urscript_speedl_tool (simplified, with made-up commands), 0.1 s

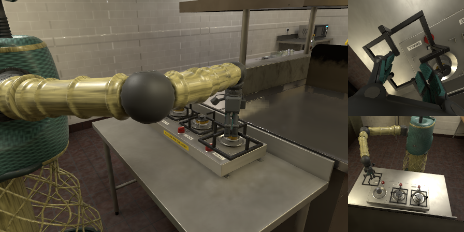R 219 432 880, 0 100 0, 19 0 98, 63. Base. Camera 1475, -1 38 92, 100 3 0

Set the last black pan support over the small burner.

speedl(in_tool([-0.021, 0.286, 0.010, 0.00, 0.00, 0.00]), a=5)
rq_move(138)
set_base([0.000, 0.000, 0.00])
